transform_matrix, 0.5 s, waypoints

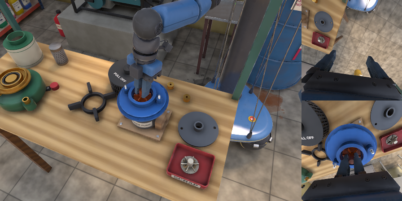R 535 -470 171, 18 -10 -98, 49 87 0, 17. L 632 -34 329, 0 0 -100, 0 100 0, 94. Base. Camera 973 -350 716, -59 -13 -80, -15 99 -4
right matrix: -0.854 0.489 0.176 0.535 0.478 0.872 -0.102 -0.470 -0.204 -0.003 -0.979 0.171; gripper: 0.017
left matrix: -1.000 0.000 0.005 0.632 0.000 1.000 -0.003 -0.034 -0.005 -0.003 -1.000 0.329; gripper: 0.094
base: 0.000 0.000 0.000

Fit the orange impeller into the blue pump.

right matrix: -0.860 0.488 0.149 0.534 0.481 0.873 -0.084 -0.470 -0.171 0.000 -0.985 0.143; gripper: 0.001
left matrix: -1.000 0.000 0.000 0.637 0.000 1.000 0.000 -0.038 0.000 0.000 -1.000 0.327
